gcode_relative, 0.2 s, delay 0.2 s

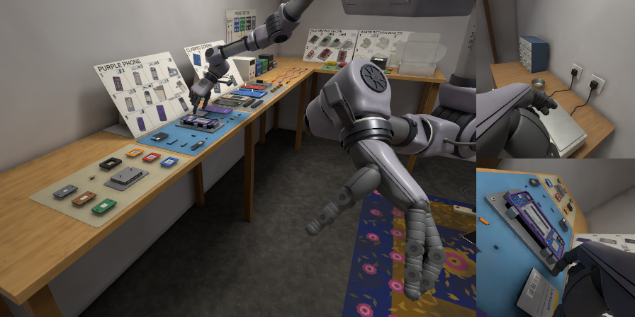R 387 -661 33, 27 -21 -94, 73 68 6, 43, tips 15 7 124, 24 86 126, 5 44 74, -11 40 67, -27 38 60. L 386 430 206, 60 28 -75, 47 -88 5, 96, tips 15 12 123, 26 -105 124, 5 -106 125, -16 -106 122, -40 -102 103. Base. Camera 586 612 457, -26 -84 -48, -95 30 -1

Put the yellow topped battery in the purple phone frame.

T1 G91 G1 X0.3 Y-1.8 Z-3.6
